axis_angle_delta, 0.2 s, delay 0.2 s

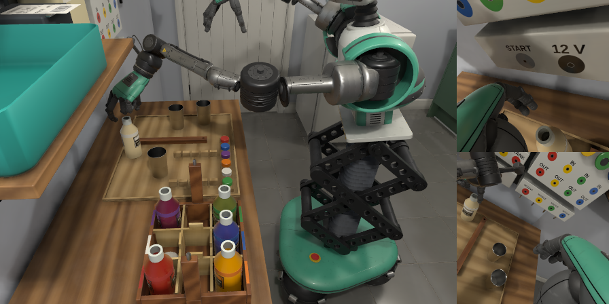R 484 -4 371, 0 0 -100, 100 0 0, 96, tips 15 -12 123, 21 106 124, 4 106 125, -13 107 122, -28 104 102. L 756 226 173, 20 -14 -97, -54 -84 1, 66, tips 15 -6 124, 24 -88 126, 7 -88 125, -10 -40 66, -22 -39 59. Base. Camera 299 1026 641, 14 -80 -58, -99 -17 0

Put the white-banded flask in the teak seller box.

right position: 0.0 0.1 0.0
left position: 0.2 -0.2 -0.1; rotation: -0.04 -1.00 -0.05 0.3; gripper: 6.7; thumb: 0.0 0.0 0.0; index: 0.0 0.0 0.0; middle: 0.0 0.0 0.0; ring: 0.0 0.0 0.0; little: 0.0 0.0 0.0
base: 0.0 0.0 0.0
